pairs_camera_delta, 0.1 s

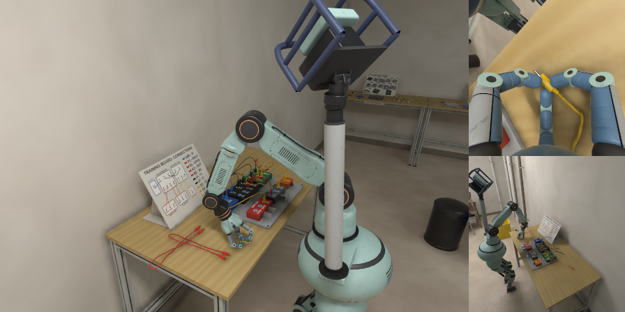R 46 372 1263, 53 80 26, -83 45 32, 14, tips 0 -16 131, 13 6 131, -12 6 131. Base. Camera 1661, 0 -92 -39

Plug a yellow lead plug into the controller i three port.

position x=+0 y=+1 z=+2 rotation rx=+0.1 ry=+0.0 rz=-0.1 grip=-14 thumb thumb_x=+0 thumb_y=+2 thumb_z=+0 index index_x=-4 index_y=+0 index_z=-2 middle middle_x=+2 middle_y=+1 middle_z=-1 | base forward=+0 left=+0 turn_left=+0.0
